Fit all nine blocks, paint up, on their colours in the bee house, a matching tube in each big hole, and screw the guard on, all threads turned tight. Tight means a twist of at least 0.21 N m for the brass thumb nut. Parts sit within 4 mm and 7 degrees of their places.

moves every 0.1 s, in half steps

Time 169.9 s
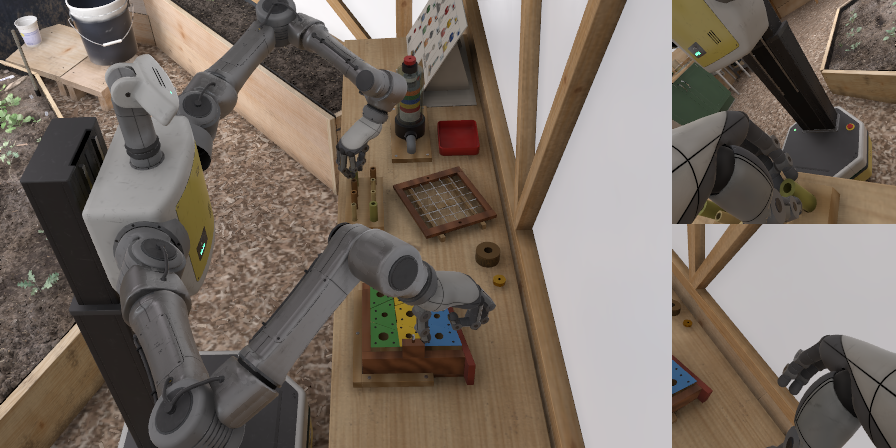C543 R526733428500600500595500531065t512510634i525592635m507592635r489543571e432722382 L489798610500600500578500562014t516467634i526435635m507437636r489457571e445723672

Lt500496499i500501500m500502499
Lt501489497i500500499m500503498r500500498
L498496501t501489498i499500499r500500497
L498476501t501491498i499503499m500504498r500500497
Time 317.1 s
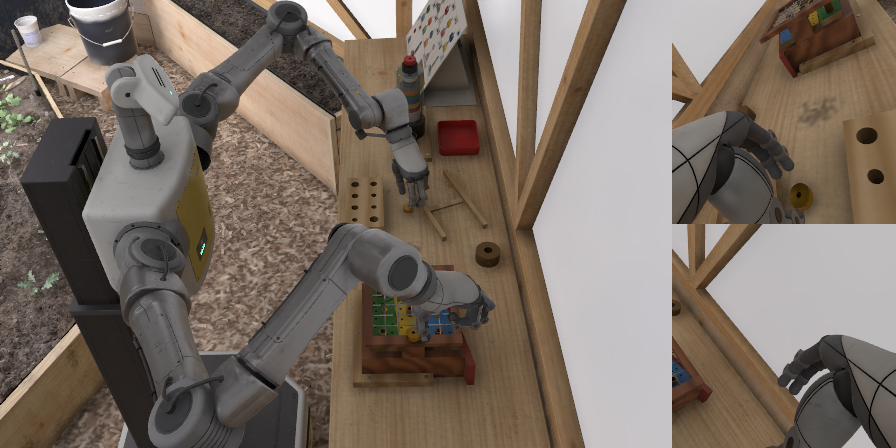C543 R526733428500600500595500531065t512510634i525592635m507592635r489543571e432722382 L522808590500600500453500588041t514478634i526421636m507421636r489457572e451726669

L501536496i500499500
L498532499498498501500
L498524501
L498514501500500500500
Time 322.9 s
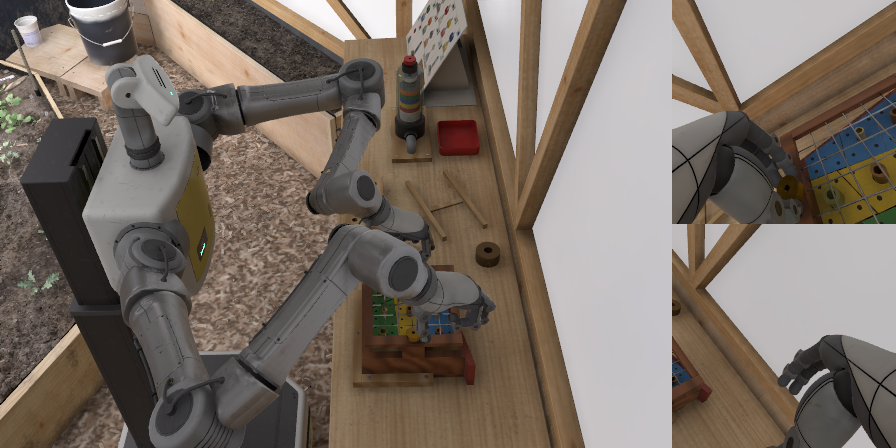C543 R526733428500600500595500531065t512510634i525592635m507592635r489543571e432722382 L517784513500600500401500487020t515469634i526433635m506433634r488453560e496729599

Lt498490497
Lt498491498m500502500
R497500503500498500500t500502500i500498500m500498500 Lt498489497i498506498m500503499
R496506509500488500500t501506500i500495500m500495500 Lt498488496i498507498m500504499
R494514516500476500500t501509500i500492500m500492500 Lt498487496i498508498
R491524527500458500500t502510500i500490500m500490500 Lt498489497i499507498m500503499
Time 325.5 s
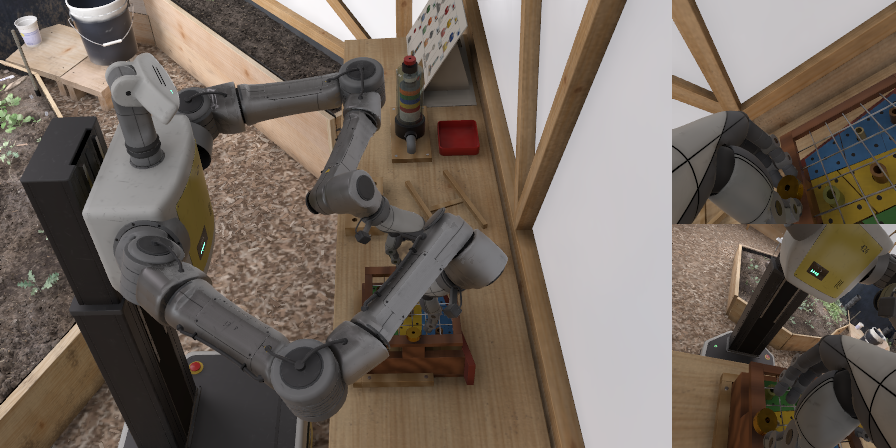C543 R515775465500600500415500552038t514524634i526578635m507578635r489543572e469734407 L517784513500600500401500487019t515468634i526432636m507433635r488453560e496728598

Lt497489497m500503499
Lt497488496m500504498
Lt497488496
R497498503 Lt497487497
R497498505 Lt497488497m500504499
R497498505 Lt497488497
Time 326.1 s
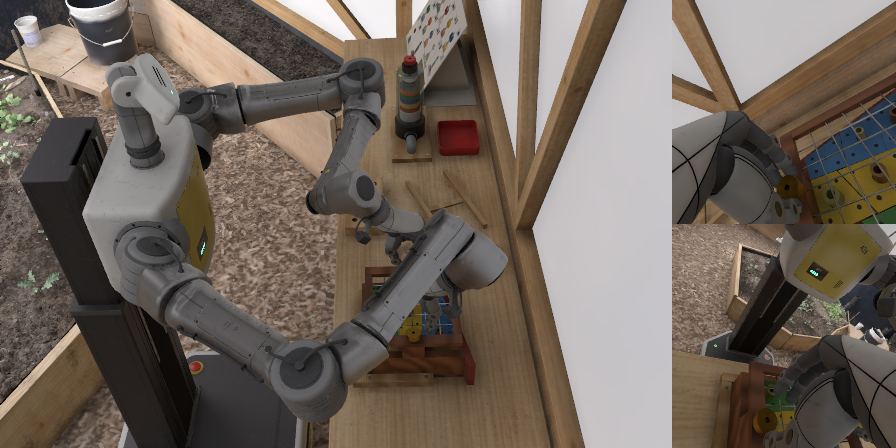C543 R515775465500600500415500553038t514524634i526578635m507578635r489543572e469734407 L517784513500600500401500487019t516468634i526432636m507433634r488453560e496729598

Lt497488496
Lt497488497
Lt497488497
R497508503e505500505 Lt497488497
R495528504e502498501 Lt497488496
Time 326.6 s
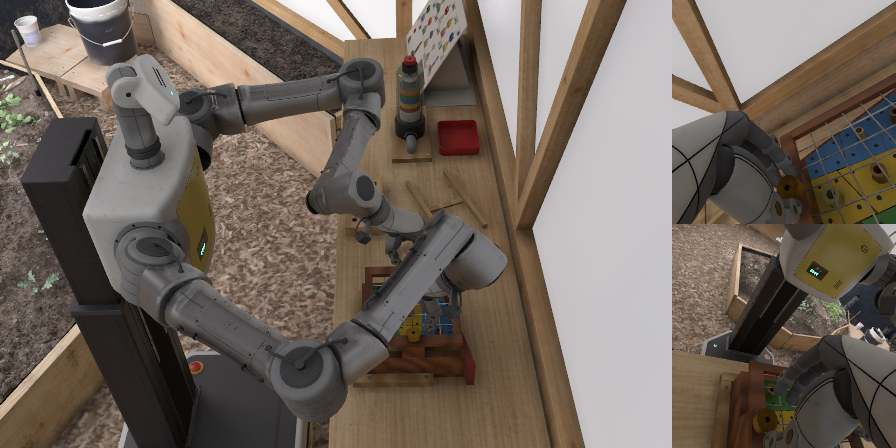C543 R515777466500600500415500553038t514524634i526578635m507578635r489543572e469734407 L517784513500600500401500487019t515468634i526432636m507433634r488453560e496729598

R495538504 Lt496488496
R497536503e501508502 Lt496488496e501502502
R497528503 Lt496492498i499506498m500502499
Lt496491498i499507498
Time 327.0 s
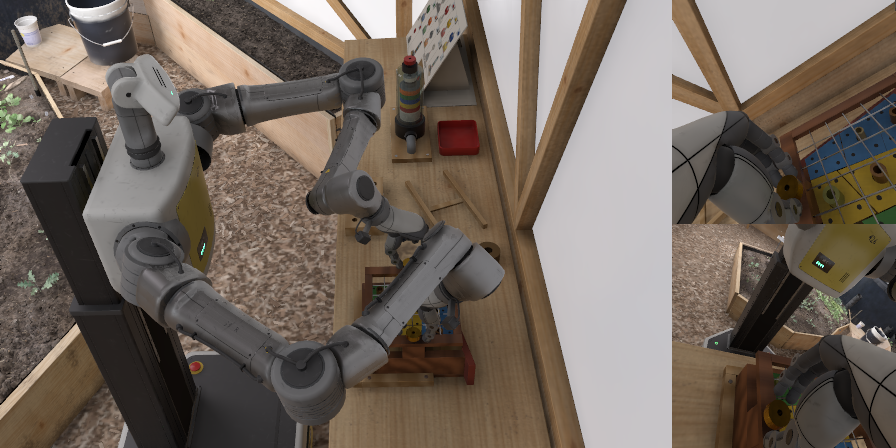C543 R515784466500600500415500553038t514524634i526578635m507578635r489543572e469735407 L517784513500600500401500487020t515469634i526432636m507433634r488453560e496729598

Lt496489497m500503499
Lt496487497i499508498m500504499
Lt496487497
Re504492505 Lt496488497e501504502
Re504472505 Lt496488496
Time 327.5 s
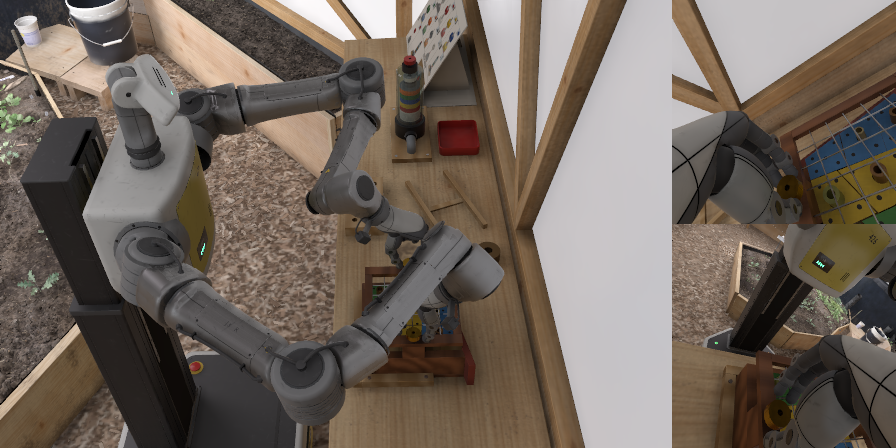C543 R515784466500600500415500553038t514524634i526578635m507578635r489543572e469735407 L517784513500600500401500487019t515468634i526432636m507433635r488453560e496729598

Re504458507 Lt496488496
Re502454508 Lt496488496
R498498501 Lt496488496
Lt496488496
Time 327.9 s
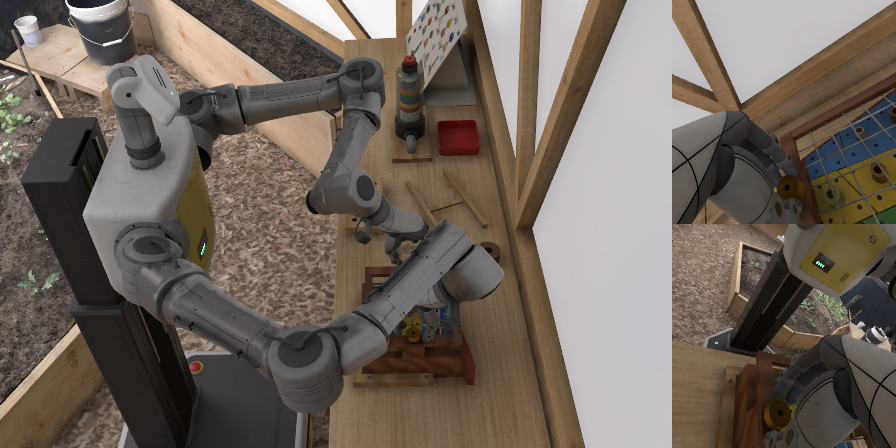C543 R515784466500600500415500553038t514524634i526578635m507578635r489543572e469726407 L517784513500600500401500487019t516468633i526432636m507433635r488453560e496728598

L498500501t496488497
Lt496488497
Lt496488497
Rt500502500 L498500501498502501500t496487496
Rt501505500i500496500m500496500 L499500502498532501500t496485496i498509497m500505498
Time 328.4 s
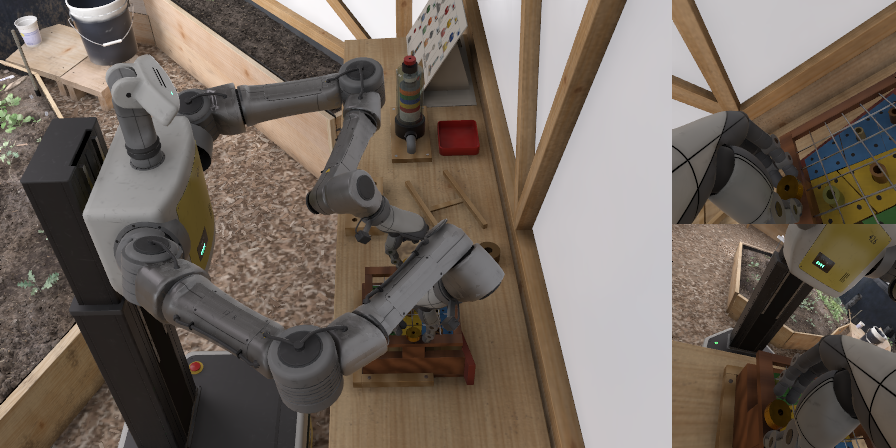C543 R515784466500600500415500553037t514525634i526577635m507578635r489543572e469727407 L517784512500600500401500489019t515468634i526433636m507433634r488453560e496729599

R501498502500502500500t501508500i500493500m500493500 L497498503500572500500t496485496
R501498504499504498500t501505500i500490500m500490500 L497498505500590500500t496485495e483502586
R501498502499506498500t501505500i500495500m500495500 L497498505500588500500t496485496
R498498501500506500500t501504500i500496500m500495500 L497498505498580501500t496485496
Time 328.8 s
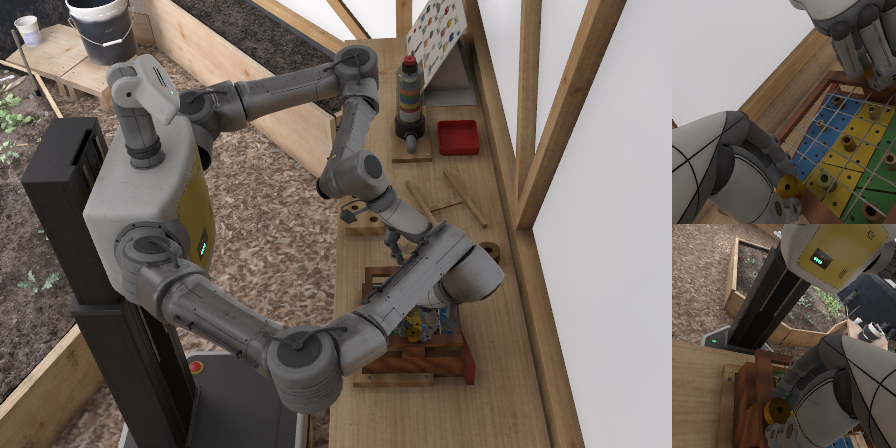C543 R515784466500600500417500555022t515531635i526570636m507569635r489543572e468726407 L517784513500600501412500547019t516468634i526432636m507433634r488453560e493729613

R498498501500506500500t500500499i500498500m500499500 L499498504498578499500t496486496
R498498501500538500500t500506498i499495499m500496499r500500498 L499498504498578501500t496486496i498510497
R498498499500582500500t501513496i499492497m500494497r500500497e451488454 L499498504500578500500t496486496e488478531
R497498497500610500500t501517495i498491497m500493497r500500497 L499498504500578500500t496487496i498511497
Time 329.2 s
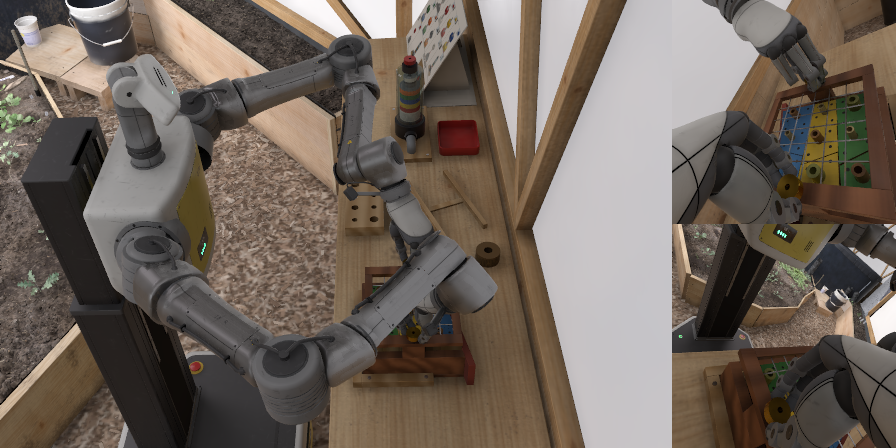C543 R516784466500600499443500582020t516532634i526569635m507567635r489544569e463725402 L517784513500600501450499586019t516467634i526432636m507433634r488453560e490727622

R495496495500618500500t501516495r500500497 L499498504500576500500t496486496
R495496497501620498500t501516495i498491497m500493497r500500497e412468440 L501498504498574501500t496487496
R493498498501618498500t501515496i499490497r500500497 L502498506498574501500t495487496
R494496500501608498500t501515496r500500497e428454467 L502498506500570500500t495487496
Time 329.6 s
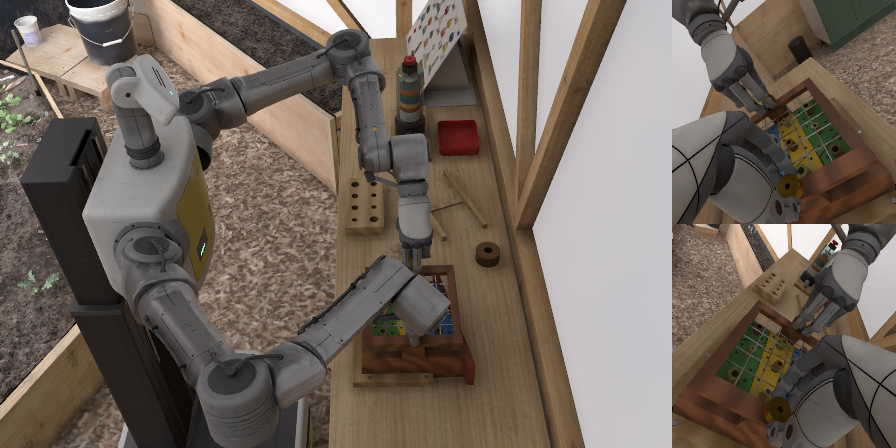C543 R515784465500600499524501597019t516533633i526569635m507568635r489544566e446719390 L517784513500600500500500600019t516467633i526431636m507433635r488453560e490723621

R494496500502596499500t501515496r500501497 L501498504500562500500t495487496m499506497
R492498502502588499500t501514496r500501497 L501498504500556500500t495488496
R493496504501586498500t501514496r500501497 L501498504500556500500t495488496
R491496507501588498500t501514496e492508494 L501498504500558500500t495488496m500506498
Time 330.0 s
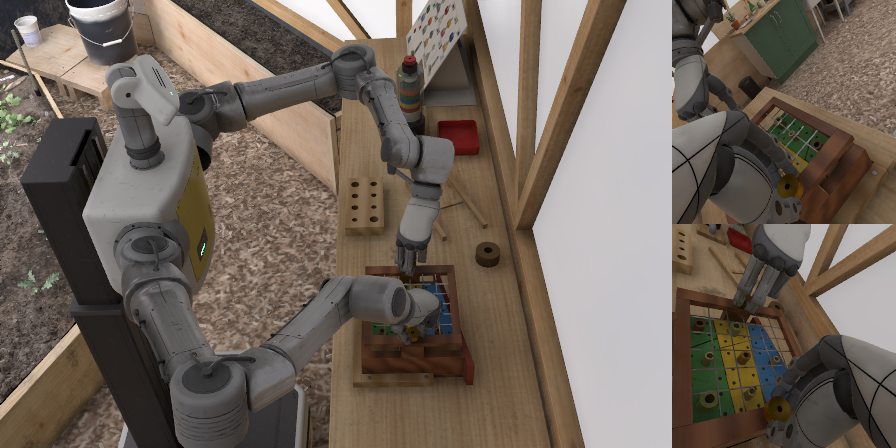C543 R515784465499600499577501564019t516533634i527569635m507567635r489545562e437714386 L517784513500600499540501591019t516467633i526431636m506433634r488453560e493729615

R493498506499592498500t501514496r500501498 L501498502500560500500t495487496
R494498508499602498500t501514496 L501498502502566499500t495487496
R494496508499614498500t501515496r500502499 L501498502502572499500t495487496e516512418
R496496507499620498500t501515496 L501498502502576499500t495487496
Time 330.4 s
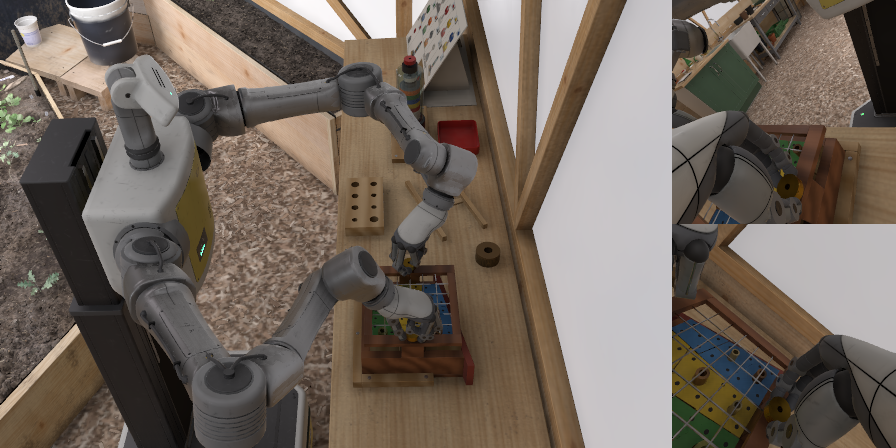C543 R514784465499600500600501494019t516533634i527569635m507567635r489546560e443718388 L517784512500600500578501563019t516467633i526431636m507433634r488453560e496733603

R498496509499620498500t501515496e606508572 L501498502499578498500t495487496
R500496508498620499500t501515495e607496582 L501498502499578498500t495487496
R500496508498610499500t501515495e595496583 L501498502502570499500t495487496
R500496508496568501500t501516495 L501498502502544499500t494487496
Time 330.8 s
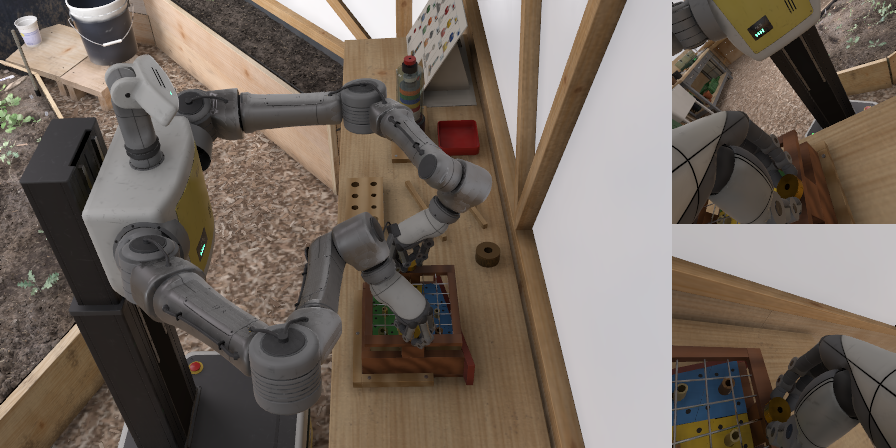C543 R514784466501600501565501424019t516533634i526569635m507567635r489547560e462719402 L517784512499600499599501517019t516467633i526432636m507433634r488453560e497734587

Rt501516495 Lt494487496
R499494504498504501500t501515495 Lt494487496
Rt501515495 Lt494487496
Rt501511497i498493498m499495498 L499498502t496491498i499508498m500504499
R502494506499498498500t500503500i500498500m500499500 L497496503t499497499i500502499m500501499
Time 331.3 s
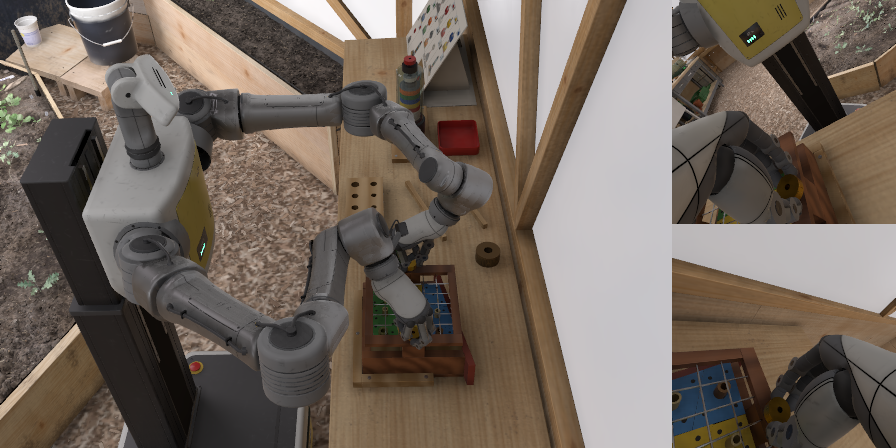C543 R514784466500600500562500422019t516532634i526569635m507567635r489547560e465718405 L517784512500600500599500514019t516468634i526432636m507433635r488453560e497734584

R502492506499494498500t500499500i500501500m500501500 L495494504499496498500t500501500i500499500m500499500
R501492504500490500500 L495496504500492500500
R499494504500478500500i500501500m500501500 L495496504500480500500i500499500m500499500
R497498503500442500500t500500499i500502500m500501500 L497496503500450500500t500500499i500498500m500499500e500496544
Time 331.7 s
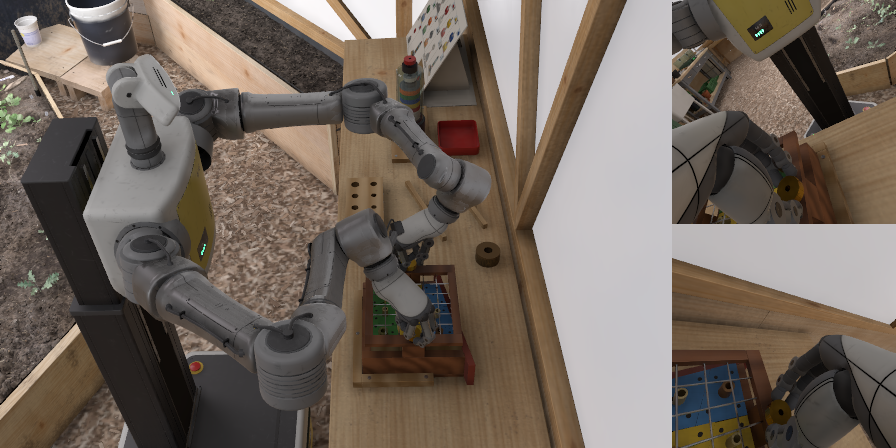C543 R515784466500600500572500430023t515530634i526570635m507569635r489547560e464718404 L517784512500600500597500525023t515470634i526430636m507432634r488453560e497733587

R497498503500408500500t500498500i500504500m500503500 L497496503500420500500t500502500i500496500m500496500
R494498502500390500500t500497500m500503499e411500428 L497496505500400500500t500502500
R494496502502386499500t500498500m501503499 L497496505498392499500t500502500
R496498499502386499500i500501500 L497498505498388499500i500498500m500498500r500501503
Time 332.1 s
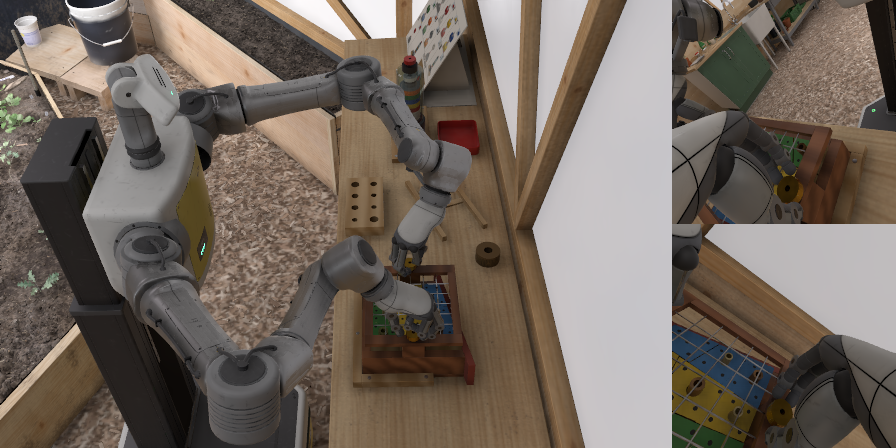C543 R514784467499600499600501500029t515528634i526574635m507573634r489547560e448718391 L517784513501600501557498582029t515472634i526427636m507428634r488453560e495731606

R498498499502388499500m500501501r500498505 L497498503496390499500r500501506e474464591
R499498498502396499500e453468482 L497496503496400499500m500498501
R499498498504406499500r500498505 L497496503496410499500t500500501r501501506
R501496498504414499500r500499504 L494498502498416501500r501501505
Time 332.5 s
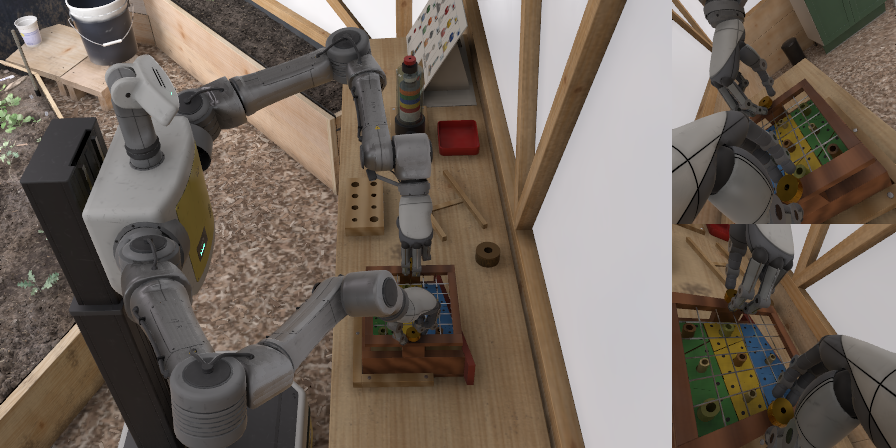C543 R514784466499600499574501567029t515528633i526574635m507574635r489545566e437713386 L517784513500600501491499600031t515473634i526425636m507426635r489455568e490721620

R502496499502418499500t500499501i499500500r500499505 L494498500498420501500i500500499r500502504e493504521
R502496501502420499500m500501500r500499504e533512513 L496498499498422499500
R501496504500412500500r500499503 L496498501498414499500r500501501
R497498503501400502500 L496498499498404499500
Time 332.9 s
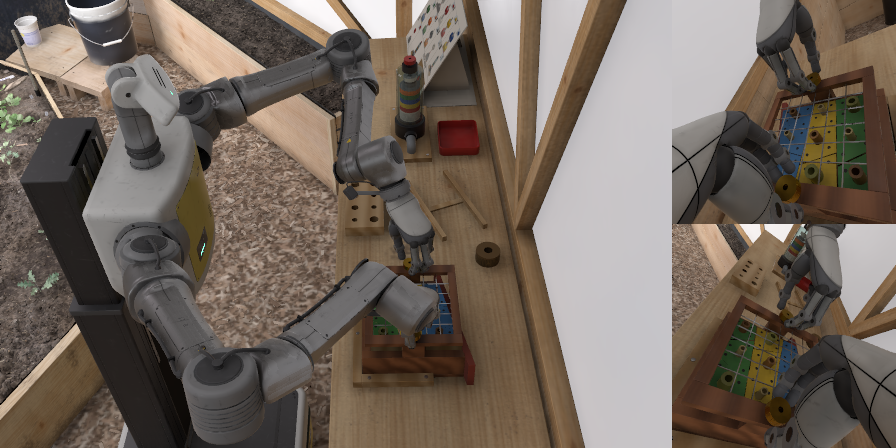C543 R515784465501600499523501597031t515527634i525574635m507574635r489543570e442714388 L516784513499600500436499577031t515473634i526425635m507426635r489457571e490723621

R497496505501390502500r500500501 L498498499499396498500
R497498505501386502500 L498498499499392498500e524504424
R497498505499386502500 L498498499501390498500
R497498505499386502500 L498498501501390498500
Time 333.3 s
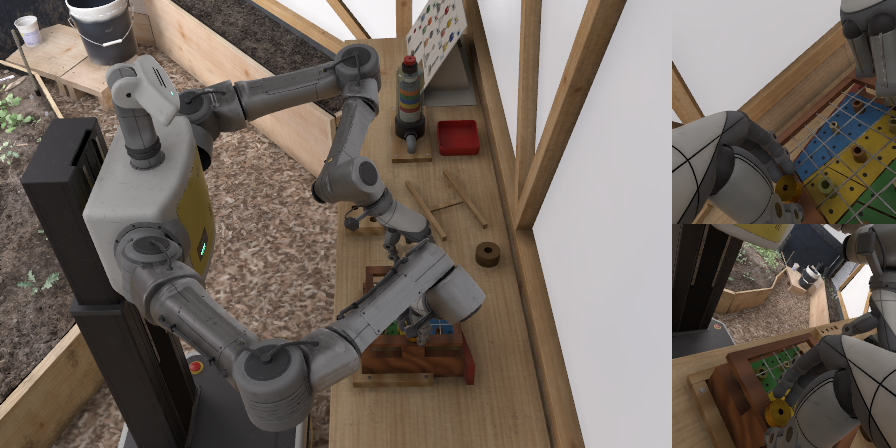C543 R515784466501600501445500584031t515527634i525574635m507574635r489543571e458722397 L516784512499600499401499510031t515473634i526425635m507426635r489457571e494725608

R497498505499414502500 L498496501502418499500
R497498503497458503500 L497496503504460499500
hold
hold
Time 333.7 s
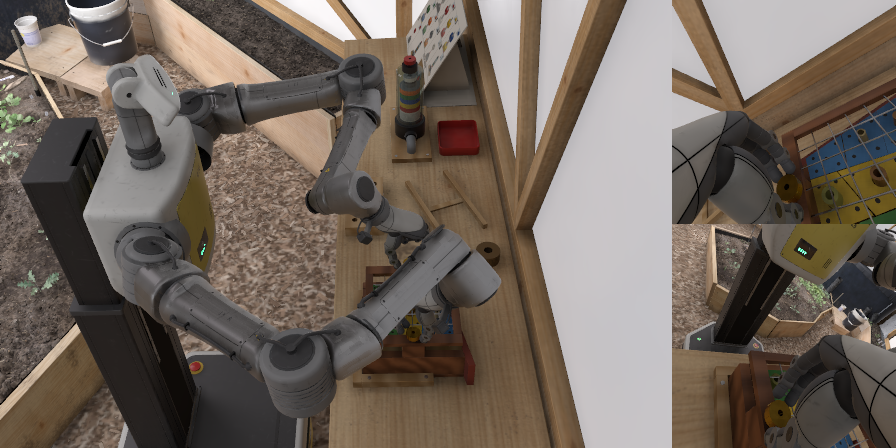C543 R515784466500600500424500565031t515527634i525574635m507574635r489543571e466725404 L516784512500600500402500483031t515473634i526425635m507426635r489457571e496725597

Rt500501500 Lt500499500m500501500
R501502502t501505500i500496500m500496500 L501500504500502500500t501495500i500503500m500504500
R501502502500504500500t501506500i500495500m500495500 L502502506t501494500i500504500m500505500
R499502502t501505500i500495500m500495500 L500502506500504500500t501495500i500504500m500505500
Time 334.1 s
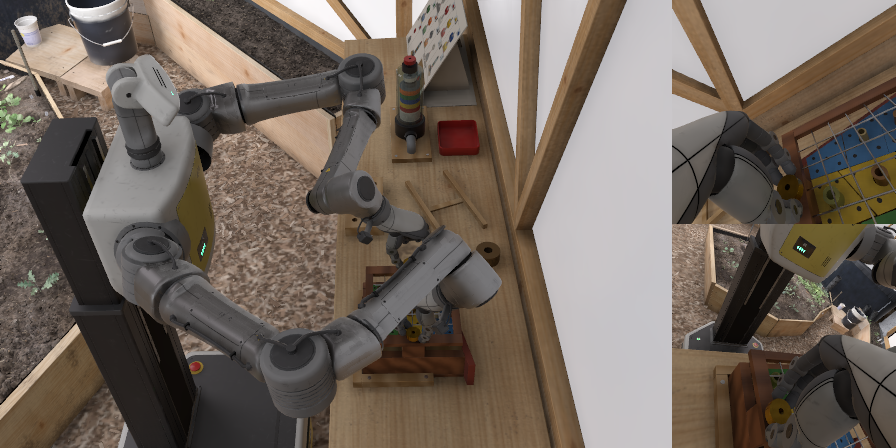C543 R515784466500600500425500566024t515531635i525571635m507571635r489543571e466725404 L517784513500600500401500484024t515469634i526428635m507429635r489457571e496726598

R497498503500504500500t500501500i500498500m500498500 L497500505500506500500t500500499i500504500m500504500
R497498503500506500500t501507498i500497499m500498499r500500499 L497498503500506500500t500500499i500504501
R499498502500514500500t501514496i499495498m499496498r500500497e498492499 L499498502500512500500t500496499i499500500
R498498501499550498500t502518494i499493498m499494497 L497498503500550500500t501489498i499503499m500504498r500499498e492498546
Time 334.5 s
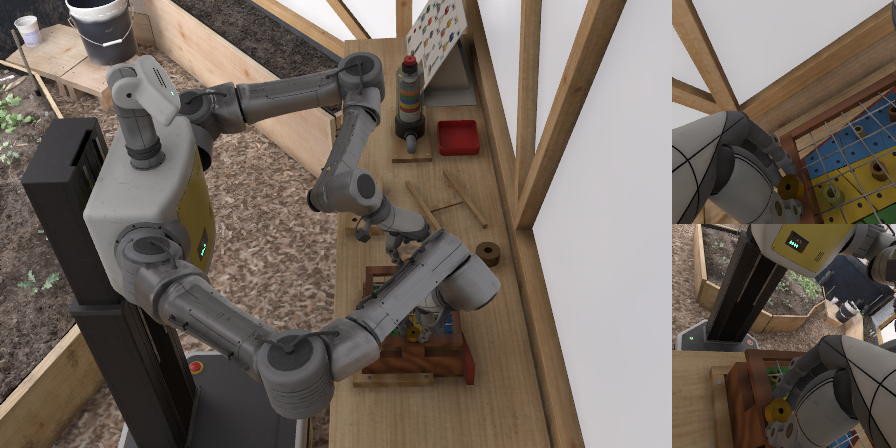C543 R515784466500600500431500572020t516533634i526569635m507568634r489543569e465724404 L517784513500600500400500493021t515468634i526430636m507433636r489457571e496726600

R496498499498590499500t501517495i499493498r500500497 L495498504500592500500t502483496i499506498m500507497r500500497
R496496499499612498500t501516495i499491498m500494498r500500497 L495498505498614501500t501484496i499507498r500500497e476504605
R494498500502616499500t501516495r500500497 L497498505498618501500t501484495i499509497m500508496r500500497
R493496498502612499500t501516495r500500497 L499498504498614501500t501486495r500500497
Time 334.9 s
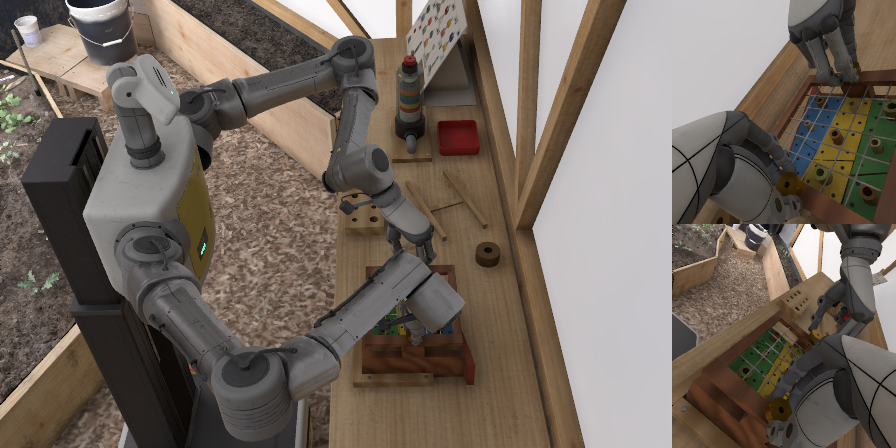C543 R515784466500600499502501600019t516534634i526569635m506568634r489543566e450719392 L517784514500600502425499566018t516465634i526429636m507432635r489456567e492725617

R493498498501604498500t501516495r500501497e433458469 L499498504498606501500t500486496r500500497e481472541
R494498500501596498500t501515496i498491497r500501497 L499498504496598501500t500487496i498510497r500499497e486450516
R494498500501590498500t501515496r500501497 L499498504498590501500t500487496r500499497
R492498502501586498500t501515496i498490497r500501498 L501496502498586501500t500487496m499510496r500499497e506504486
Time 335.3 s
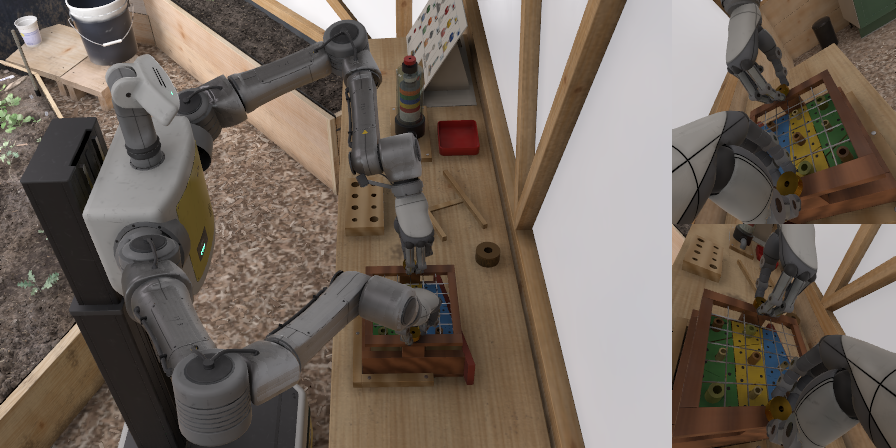C543 R515784465499600499564501577019t516535634i526571636m506569635r489545562e438712387 L517784514500600501484499599018t516464634i526428635m507431635r489455563e489717622

R493498504499590498500t500514496e492534488 L501496502498590501500t500487496e519568474
R493498506499596498500t500513496m500492497r500502499 L501498502498598501500t500487496r500499498
R495498505499606498500t500514496 L499498502501608502500t500487496m500509497
R495498505499612498500t500514495 L499496502502614501500t500487496r500498499
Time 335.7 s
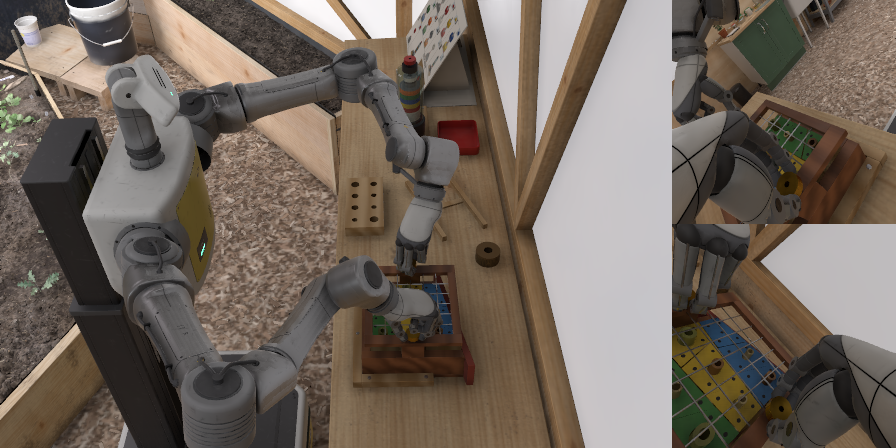C543 R514784465499600500599501516019t516535634i526570636m507569635r489547560e440718386 L518784513501600500552499585018t516464634i526428635m506432635r489454561e493730613

R498498507499618498500t500514496i498489497 L498496501501620502500t499487496
R498498507499618498500t500514496e602512565 L496498501501620502500t499487496e514506369
R498496507498592499500t500515496m500494498 L495496504502594501500t499487496
R497496505496548499500t500515495 L495496504502548499500t499487495
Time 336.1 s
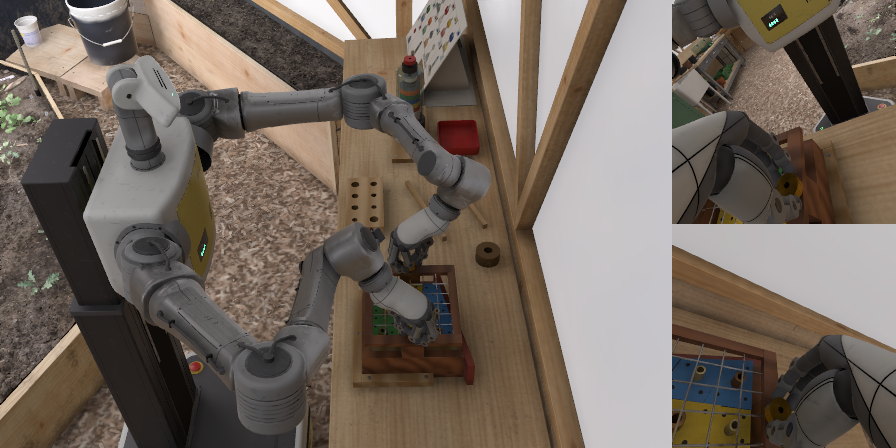C543 R514784466500600501585500448019t516534634i525569635m507568635r489547560e456721396 L518784512500600500596500528018t516465634i525429635m506432635r489453560e497733590

Rt500516495i499491497 Lt499486495
Rt500516495 Lt499485496i499509498
Rt500515495 Lt499485496
Rt500515495 Lt499485496
Rt500508498i499495499m500497499 L497496505t499492498i500504499m500504499
R499494504500498500500t500500501i500500501m500500501 L493494504500496500500t500500499i500500499m500501500
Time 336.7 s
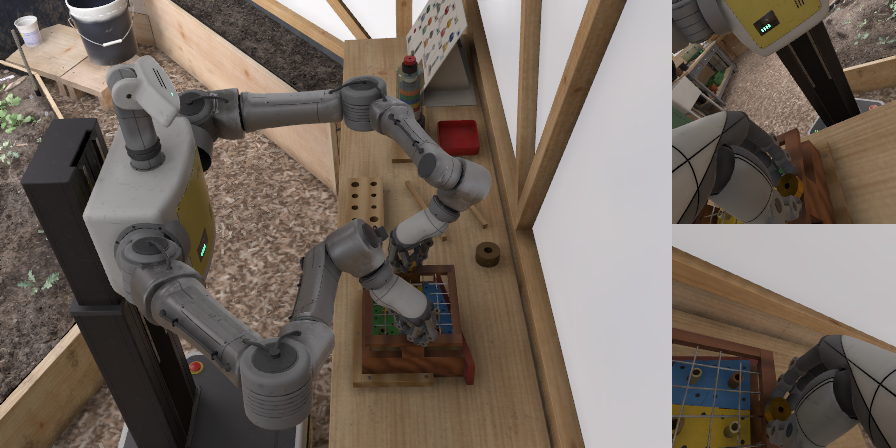C543 R514784466500600500584500446019t516534634i526569635m507568635r489547560e459721398 L517784512500600500597500526019t516466634i526430636m506433635r489453560e497733588

R501494504500494500500t500499500i500501500m500501500 L492494502500492500500t500501500i500499500m500499500
R499494504500490500500 L492496502500488500500
R497496503500464500500t500500499i500501499m500501499 L496498501500464500500t500499499i500498500m500499499e498496530
R496498501500424500500i500502500m500501500 L497498503499422498500t500499500i500498500m500498500
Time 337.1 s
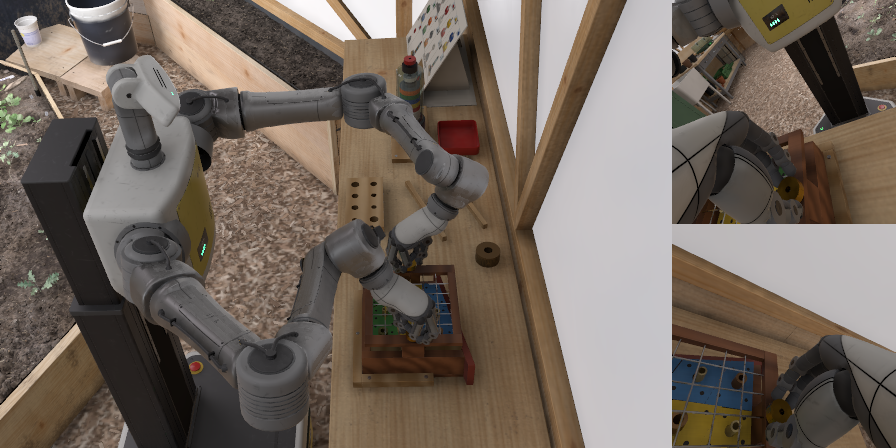C543 R515784466500600500590500456023t515531634i526571635m507570635r489547560e456721396 L517784512500600500593500538024t515470634i526428635m506432635r489453560e497732592

R496498499500394500500t499496500i500504500m500504500 L497498505499390498500t500501499i500496500m500496500e486482610
R494498502502382499500 L495496505498380499500i500498500
R496496501502386499500i500501500m500503499e430478466 L497496503496384499500t500501499i499500500
R499496498502398499500m500501500r500498504 L498496501496394499500t500501500i500501500e472434570
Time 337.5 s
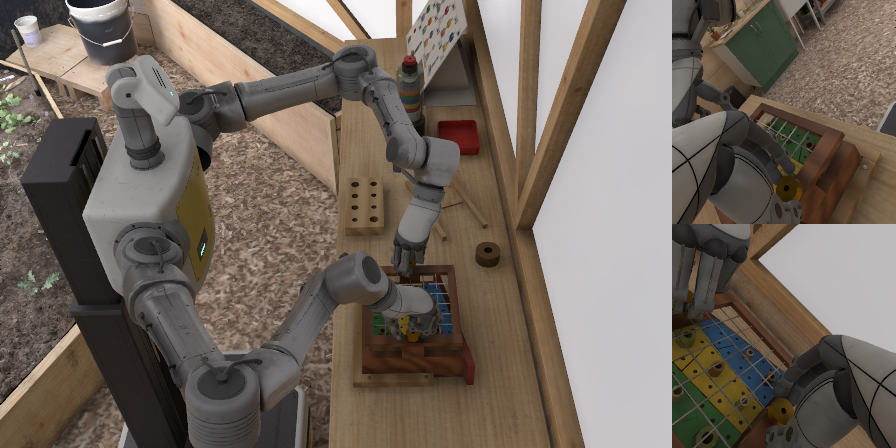C543 R514784466499600498594502533030t515528634i526574635m507574635r489547560e440718386 L517784513501600502538498593028t515471633i525426635m506428635r489453560e493726613

R501496498504408499500r500499505e481462499 L499498502496402499500t500501501m500498500r500502505
R501496498504414499500m500499500r500498505 L497496503496410499500t500502501
R501496498502418499500r500499505 L492496502496416499500r500501506e484454515
R502496501500420500500r500499505e535518513 L490498501496418499500r500501506
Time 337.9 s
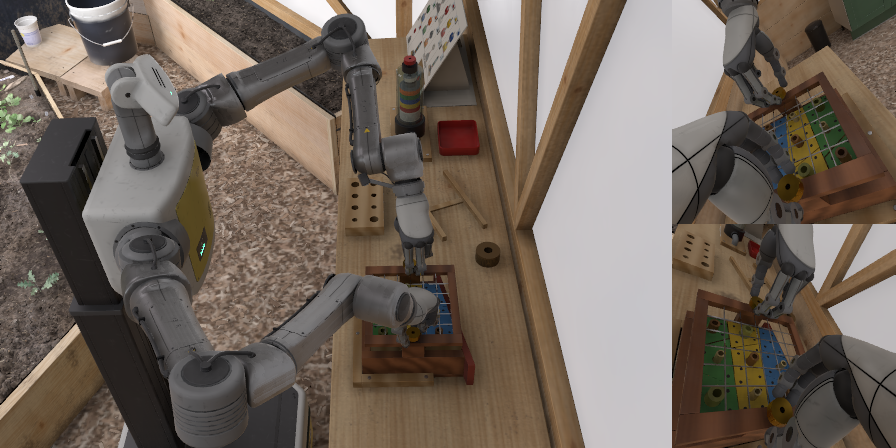C543 R514784465500600499557501582030t515527634i526574635m507574635r489544567e438712387 L517784513500600502473498596030t515472634i526426635m506426635r489455566e488712620

R501496504500412500500r500499504 L491498498496410499500
R499498502501400502500 L496498499498400499500r500501504
R499498504501390502500r500500501 L498498499498390499500r500501502e522522446
R497498505499384502500r500500501 L498498499498384499500
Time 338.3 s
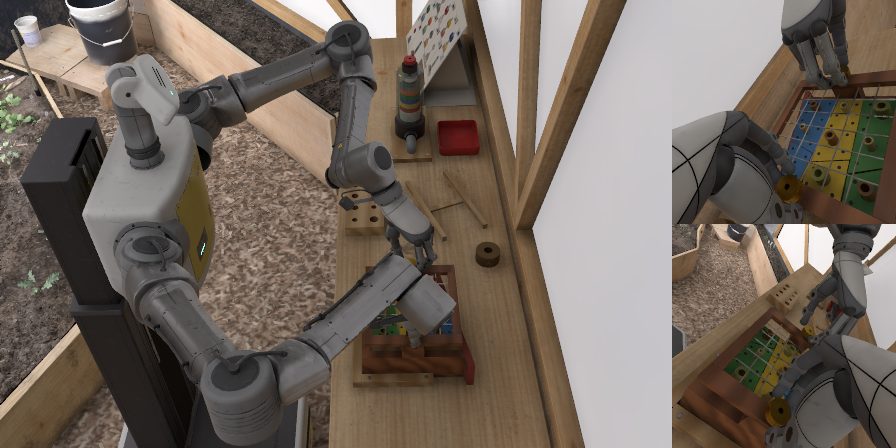C543 R515784466501600500491500600030t515527634i526574635m507574635r489543570e449719392 L517784513499600500417499556030t515473634i526426635m506426635r489456571e491716615

R497498505499382502500 L495498497499380498500e524494395
R497498505499382502500 L496498499502382499500
R497498503499414502500 L496496501502414499500
R497496503497460503500 L496498501502460499500
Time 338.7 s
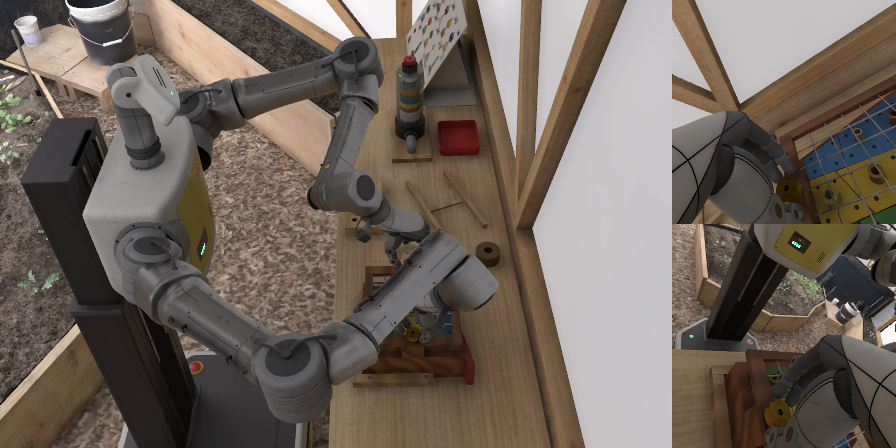C543 R515784466501600502425500566030t515527634i526574635m507574635r489543571e465726404 L517784512500600499402500482030t515473634i526426635m506426635r489457571e494715596

hold
hold
R499502504498502501500t500501500 L497500505502502499500t500499500
R501504504498504501500t501505500i500496500m500497500 L499502504502504499500t501496500i500504500m500504500
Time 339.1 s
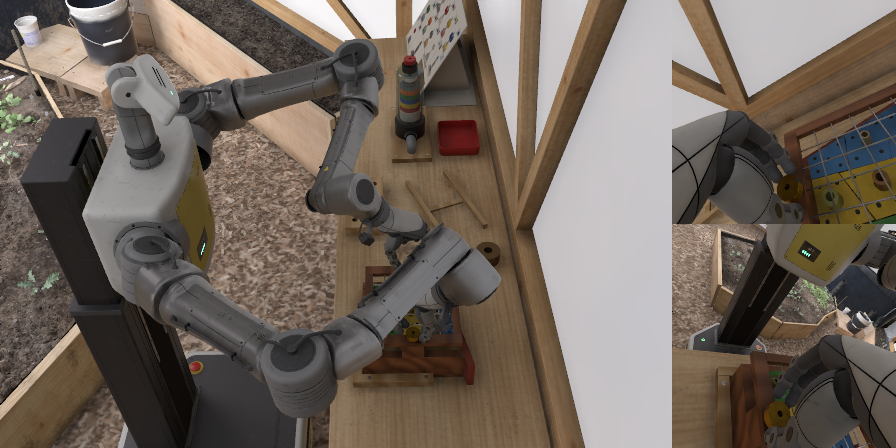C543 R515784466500600500422500563030t515528634i526574635m507574635r489543571e466726405 L516784513500600500402500478030t515473634i526426635m506426635r489457571e495715595

R499502504500506500500i500495500m500496500 L499502504500506500500t501495500m500505500
Rt501505500i500495500 L499500502500506500500t501495500i500505500m500505500
R497498503500504500500t500499500i500496500m500496501 L497498503500504500500t501496500i499500500m500504500
R497498503500512500500t500503499i499499500m500501500 L497498503500512500500t500495498i499502499m500501499r500500499
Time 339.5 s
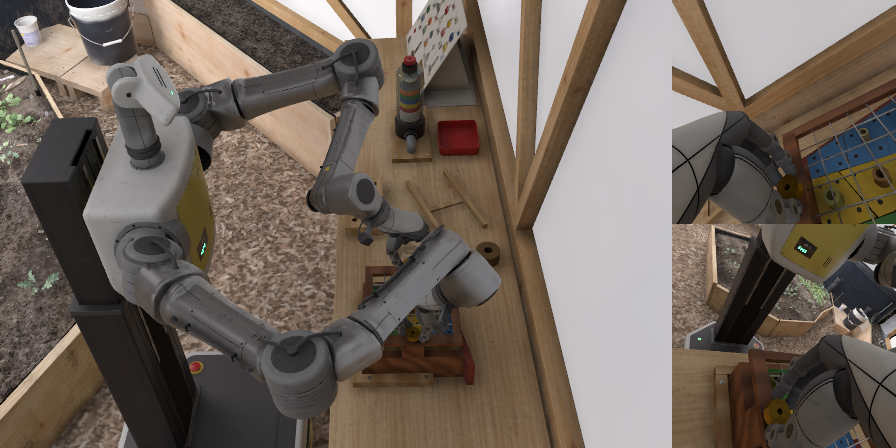C543 R515784466500600500424500565023t515530635i526569636m507570635r489543571e466726405 L517784513500600500402500482022t515468634i526429636m506431635r489457571e495715596

R498498501499550498500t501509498i499497499m500498499r500500499 L499498502498550501500t501490497i499506498m500503498r500500497e493502550
R498498499499592498500t501512497i499496498m500498498r500500497e439480447 L499498502498592501500t501490497m500504498
R495498497500614500500t501510498i499496499m500498499 L497496505500616500500t500489497r500500497
R493498498500618500500t501511497i499495498m500498499r500500497 L497496505500620500500t501487496i499506498r500500497e477508600
